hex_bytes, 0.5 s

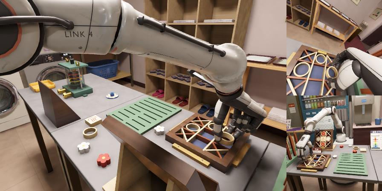R 276 360 475, -8 100 2, 91 6 41, 47, tips 21 33 177, 34 101 178, 9 102 178, -14 61 79, -31 59 72. Base. Camera 416, -1 40 92, 100 2 0

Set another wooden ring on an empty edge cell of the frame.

7F780382D72C78C7FDC33800800800800800800800800800800800800800800800800800800
